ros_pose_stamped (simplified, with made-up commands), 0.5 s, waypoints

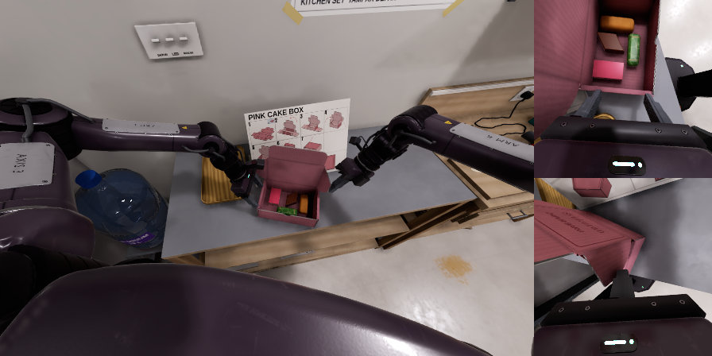R 489 -129 141, -22 46 -86, 38 -77 -51, 0. L 447 124 78, 1 -43 -90, -100 -4 0, 77. Base. Head 13 54. Camera 125 15 656, 57 13 -81, 22 -98 0
right_pose: {position: {x: 0.4893, y: -0.1287, z: 0.1412}, orientation: {x: -0.940, y: -0.219, z: 0.055, w: 0.256}}
right_gripper: {position: 0.0000}
left_pose: {position: {x: 0.4473, y: 0.1245, z: 0.0781}, orientation: {x: 0.702, y: -0.676, z: 0.159, w: 0.156}}
left_gripper: {position: 0.0769}
base: {forward: 0.0000, left: 0.0000, turn_left: 0.000}
head: {pan: 0.220, tilt: 0.949}

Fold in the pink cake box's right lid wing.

right_pose: {position: {x: 0.4892, y: -0.0803, z: 0.1326}, orientation: {x: -0.913, y: -0.022, z: -0.095, w: 0.395}}
left_pose: {position: {x: 0.4471, y: 0.1252, z: 0.0725}, orientation: {x: 0.703, y: -0.677, z: 0.156, w: 0.151}}
left_gripper: {position: 0.0768}
base: {forward: 0.0000, left: -0.0001, turn_left: 0.000}
